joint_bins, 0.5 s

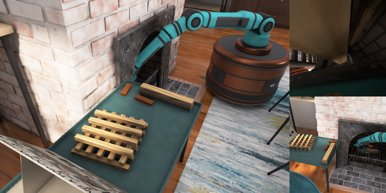R joints 51 79 53 -47 76 159, 557 -855 227, -71 -25 -66, 4 -95 31, 57. Base. Camera 1821 -244 1100, -75 -28 -60, -38 93 3

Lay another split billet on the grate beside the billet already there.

135 151 93 143 135 121 167 128 128 128
